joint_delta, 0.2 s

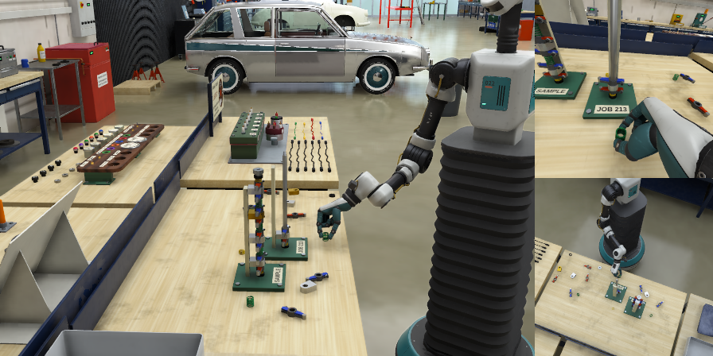R joints -3 14 86 -24 -52 103, 456 -407 792, 49 10 -86, 21 -98 0, 8, tips 15 29 125, 16 60 126, 6 44 68, -10 40 61, -22 40 55. Torso joints 411. Base. Camera 1952 453 1587, -76 -56 -32, -59 81 -1

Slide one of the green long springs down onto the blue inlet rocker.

R513520579534402478492t501507499i501494498m500500499r500501499l500500500 B500500500
